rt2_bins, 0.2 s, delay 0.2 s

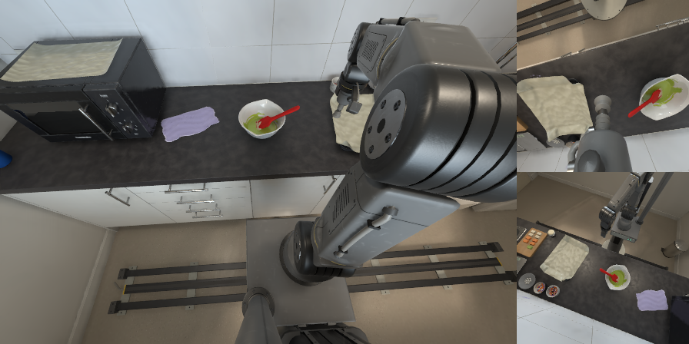R 428 -114 268, 0 0 -100, 0 100 0, 40. Base. Camera 6 148 669, 50 -2 -86, -5 -100 0

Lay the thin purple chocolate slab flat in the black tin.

0 128 128 128 128 128 128 0 127 179 128
